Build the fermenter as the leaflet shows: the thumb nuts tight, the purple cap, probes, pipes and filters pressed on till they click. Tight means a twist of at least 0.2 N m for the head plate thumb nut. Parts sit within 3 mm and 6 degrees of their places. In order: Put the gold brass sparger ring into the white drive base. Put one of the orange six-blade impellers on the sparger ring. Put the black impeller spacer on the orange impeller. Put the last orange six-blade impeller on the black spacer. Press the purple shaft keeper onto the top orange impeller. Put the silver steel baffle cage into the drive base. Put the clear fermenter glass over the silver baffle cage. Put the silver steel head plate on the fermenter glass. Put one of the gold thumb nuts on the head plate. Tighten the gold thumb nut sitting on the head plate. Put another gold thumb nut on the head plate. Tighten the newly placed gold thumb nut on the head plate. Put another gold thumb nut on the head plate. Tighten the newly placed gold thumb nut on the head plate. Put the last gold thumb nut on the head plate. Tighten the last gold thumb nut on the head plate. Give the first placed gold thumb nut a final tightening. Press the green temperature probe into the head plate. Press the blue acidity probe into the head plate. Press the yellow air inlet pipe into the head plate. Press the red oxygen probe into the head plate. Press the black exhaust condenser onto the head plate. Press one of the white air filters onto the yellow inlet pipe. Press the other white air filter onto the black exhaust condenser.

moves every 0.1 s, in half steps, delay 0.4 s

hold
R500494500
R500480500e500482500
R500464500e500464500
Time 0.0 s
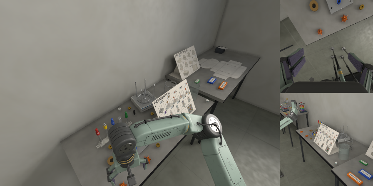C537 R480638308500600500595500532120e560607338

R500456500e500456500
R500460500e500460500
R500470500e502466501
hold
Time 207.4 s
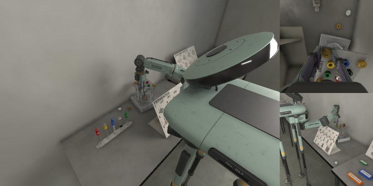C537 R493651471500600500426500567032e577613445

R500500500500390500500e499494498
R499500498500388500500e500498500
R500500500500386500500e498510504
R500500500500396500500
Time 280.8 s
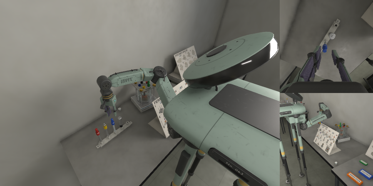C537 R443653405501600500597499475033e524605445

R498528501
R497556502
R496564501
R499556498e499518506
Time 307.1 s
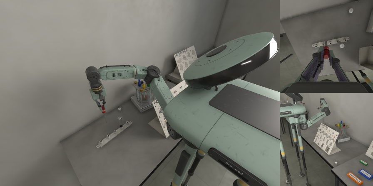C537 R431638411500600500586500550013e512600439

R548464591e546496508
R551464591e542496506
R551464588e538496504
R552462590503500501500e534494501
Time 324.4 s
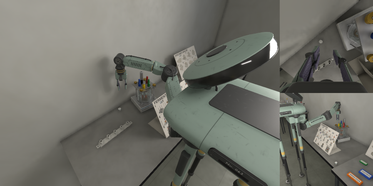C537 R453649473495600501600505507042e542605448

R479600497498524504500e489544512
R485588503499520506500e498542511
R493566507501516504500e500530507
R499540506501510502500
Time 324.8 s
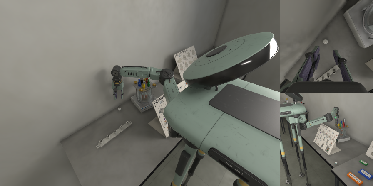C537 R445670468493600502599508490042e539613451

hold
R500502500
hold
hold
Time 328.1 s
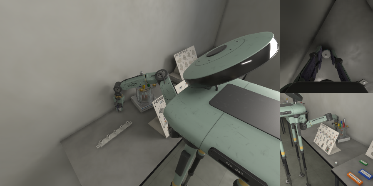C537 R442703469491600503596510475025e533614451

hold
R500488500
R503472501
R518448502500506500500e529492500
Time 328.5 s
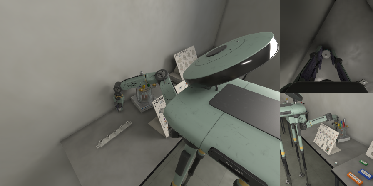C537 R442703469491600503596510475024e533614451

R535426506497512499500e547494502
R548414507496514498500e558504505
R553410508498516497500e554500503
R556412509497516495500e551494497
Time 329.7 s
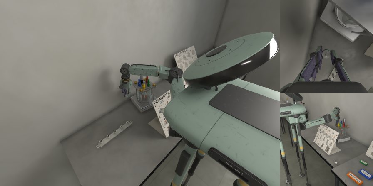C537 R464663472494600502588506454024e555611450

R568418515499516496500
R574438525499516496500
R577460530498516497500
R569488529498514497500e535494484
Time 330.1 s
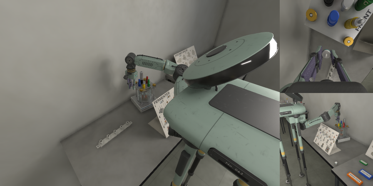C537 R477644474496600501582504442024e563602445

R552506521499510496500
R529510512
hold
hold
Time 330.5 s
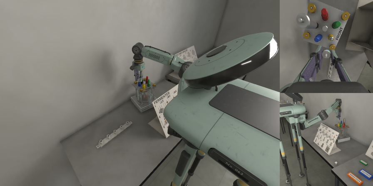C537 R492631479498600500574501433024e570597440

hold
R498510501
R497520502
R498526501
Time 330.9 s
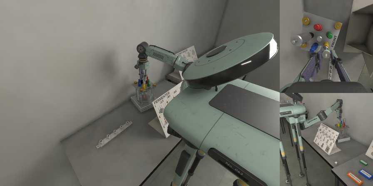C537 R500632482500600500571500430024e574597438

R499524498
R500516500
hold
hold
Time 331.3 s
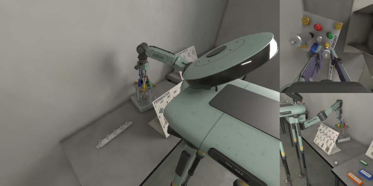C537 R499634482500600500571500430024e574598439

hold
R500510500
R500520500
R500528500
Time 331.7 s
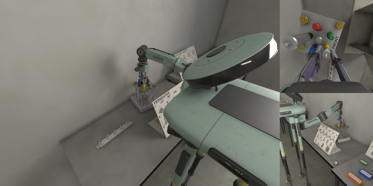C537 R499637482500600500571500430024e575599439

R500538500
R500538500
Re506508501
hold
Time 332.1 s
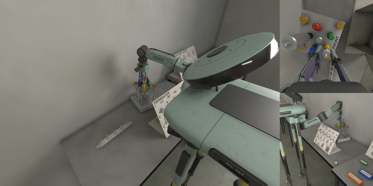C537 R499638482500600501571501430024e576600439

hold
R498516501
R498500501
R500496500
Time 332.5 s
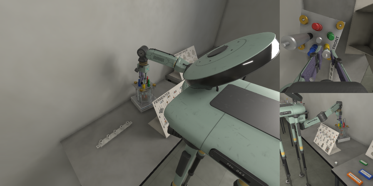C537 R499638482499600502571502430024e576600439

hold
hold
R499494498499500498510
hold
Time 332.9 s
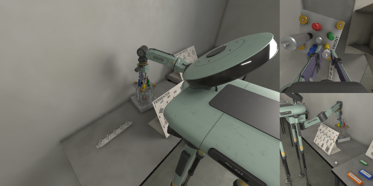C537 R499638482500600500571500430024e576600439

hold
hold
R501488502
R501460502
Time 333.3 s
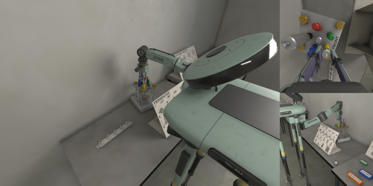C537 R499637482500600501571500430027e576600439

R515442509500500500508e495478489
R546444522e509478485
R572462536e525490483
R590486546e536506486
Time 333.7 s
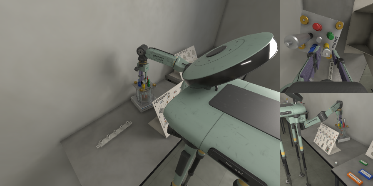C537 R499635482500600500571500430034e575599439

R597508549e543526493
R601518551
R600522547500500500500
R599526540
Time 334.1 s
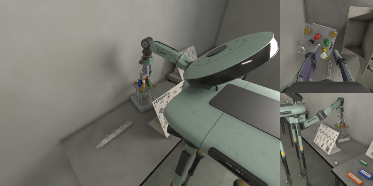C537 R510625487500600500571500430042e576595436

R601530537e545522485
R602532531e543518481
R605534524e544520480
R604536520e545524477
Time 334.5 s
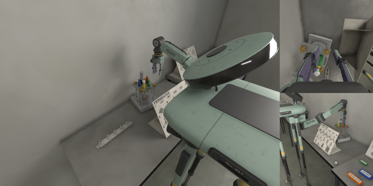C537 R532628498500600500571500430042e586601435

R603538514e544524476
R603542511e543526474
R604544506e545526473
R603546499e545528470
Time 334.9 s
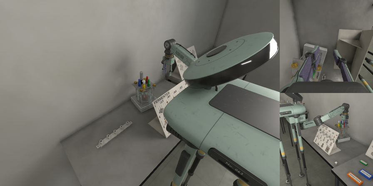C537 R554635504500600500571500430042e595606432

R601550493e545528466
R600552489
R595552485
R594552483
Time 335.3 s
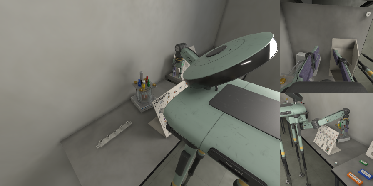C537 R576644506500600500571500430042e605611426

R593554482e535526462
R593554477e532522462
R593556474
R592556476
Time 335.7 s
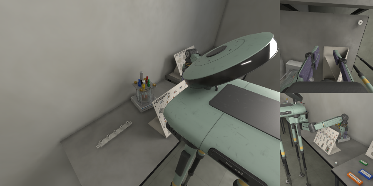C537 R597656503500600500571500430042e614618419

R591556474
R591558471
R591558471e520526468
R592560468e517522472
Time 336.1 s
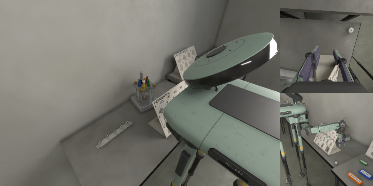C537 R617668498500600500571500430042e621624411

R581552473
R564544477
R541526485
R521512491
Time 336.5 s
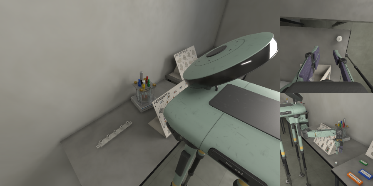C537 R637680492500600500571500430042e626631404

R504502499
hold
hold
hold
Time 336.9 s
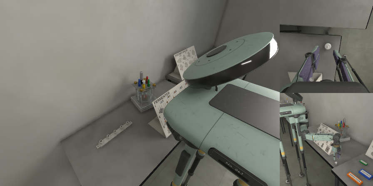C537 R649688488500600500571500430042e628636401

R503530498
R507560496
R504572495e504532492
R502562499e501526494
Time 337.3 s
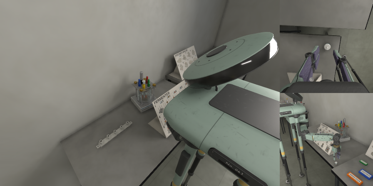C537 R649688488500600500571500430042e628636400

R500536500e500516500
R500514500
hold
R501500497500500500469
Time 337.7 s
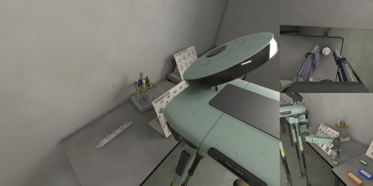C537 R650700487500600500571500430042e629641400

R500500500
hold
hold
hold
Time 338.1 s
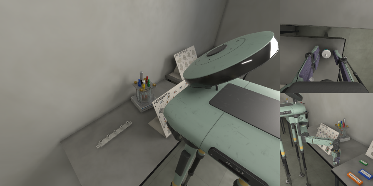C537 R650703487500600500571500430042e629643399

hold
hold
hold
hold
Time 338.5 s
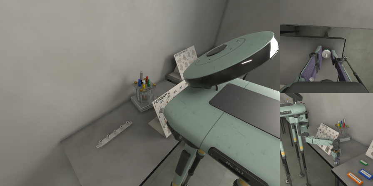C537 R650703487500600500571500430025e629643399

hold
hold
hold
R500488500
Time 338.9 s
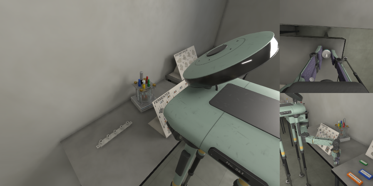C537 R650703487500600500571500430024e629643399

R498472501
R483444507
R464422514
R445416522e490452518
R431422529
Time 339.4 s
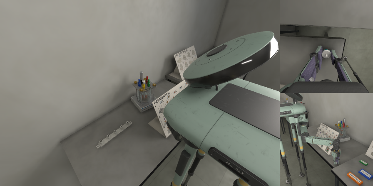C537 R650702487500600500571500430024e629643399

R423430532
R418432532
R413436531
R413442528e477468534
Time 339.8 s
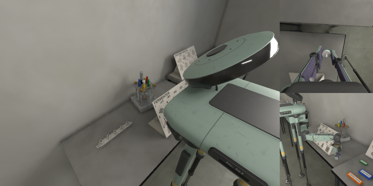C537 R643688490500600500571500430024e628635401

R408442524e475462531
R409442522
R405444519
R406444517
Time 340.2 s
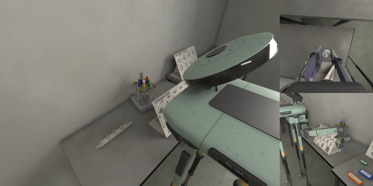C537 R626673497500600500571500430024e624629408

R405446512e469468530
R406446509e467466529
R405448508e464468529
R403450506
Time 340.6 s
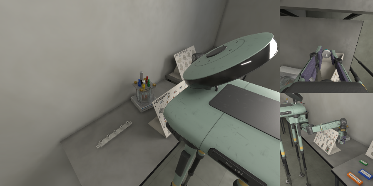C537 R606660502500600500571500430024e618621415

R403448506
R402450504
R404450503
R401450503e445466529
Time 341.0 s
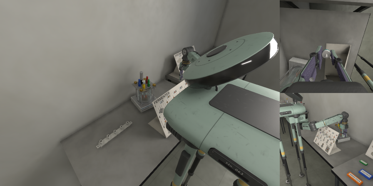C537 R585649504500600500571500430024e611615421

R401450503e440466530
R398450502e436468530
R399452499e434470527
R398454498
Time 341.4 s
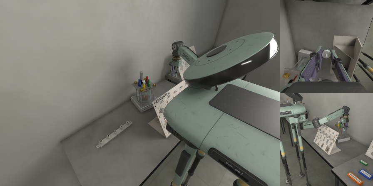C537 R564638505500600500571500430024e601609429

R401458498
R396460499
R395464497
R396468494e416478515
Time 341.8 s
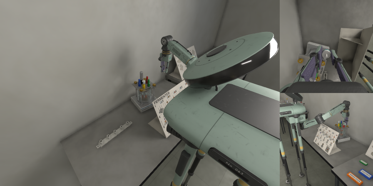C537 R543627505500600500571500430024e587602435

R395476493e417480509
R397486489e422488508
R412502486e441498508
R436512487
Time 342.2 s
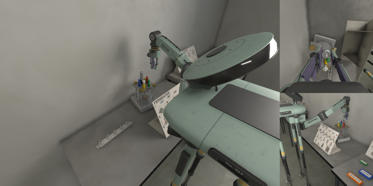C537 R521618505500600500571500430024e570597440

R466510491
hold
hold
hold
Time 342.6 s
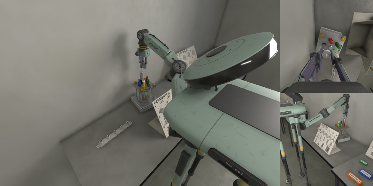C537 R499615502501600500571500430024e553595442

R500510500
R500518500
R501524502500502500500
R501524502
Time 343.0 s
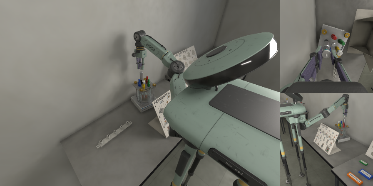C537 R495617501500600500571500430024e551595443

R500516500
hold
hold
hold
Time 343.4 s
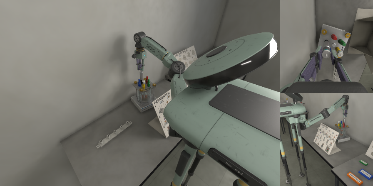C537 R495620501500600500571500430024e553597443

R500512500
R500522500
R500528500
R500534500
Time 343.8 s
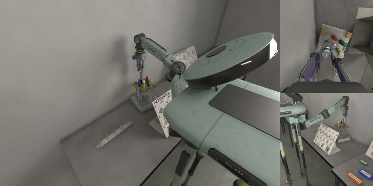C537 R495622501500600500571500429024e554598444

R500536500
hold
hold
R500516500e503502501
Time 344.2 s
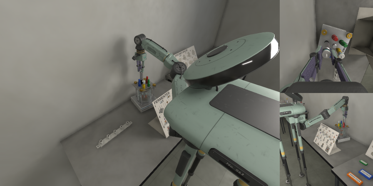C537 R495623501499600501571501429024e555598444

R500500500e493492497
R500496500
hold
hold
R500494500500500500510
